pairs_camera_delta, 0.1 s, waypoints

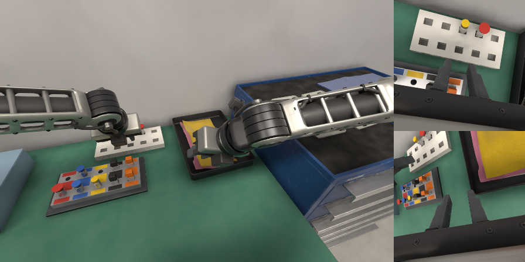R 3 57 454, -50 32 81, 87 15 47, 29. L -217 21 547, -16 31 94, 96 -19 23, 28. Base. Head -20 40. Camera 466, 0 -77 -64

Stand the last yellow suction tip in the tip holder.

R: position x=+0 y=+0 z=+0 rotation rx=+0.4 ry=+0.3 rz=-0.5 | L: position x=-18 y=-35 z=+45 rotation rx=+0.2 ry=+0.0 rz=-0.2 | base forward=+0 left=+0 turn_left=+0.0 | head pan=+0.1 tilt=+0.2
